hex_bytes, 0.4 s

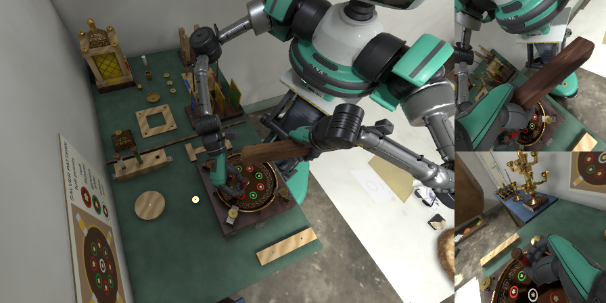R 97 677 263, 76 61 -20, -42 24 -88, 0, tips 12 35 125, 22 57 122, 4 41 109, -10 38 59, -21 38 55. L 252 533 291, 8 96 -28, 9 -28 -96, 0, tips 18 -53 119, 22 -62 124, 4 -55 123, -12 -55 120, -27 -65 109. Base. Camera 805, 7 86 50, 100 -8 0

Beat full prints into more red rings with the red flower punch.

8387B369078A828861FFF8008008008008008008008008008008008008008008007F88117F38077D385BFFF800800800800800800800800800800800800800800800800800800
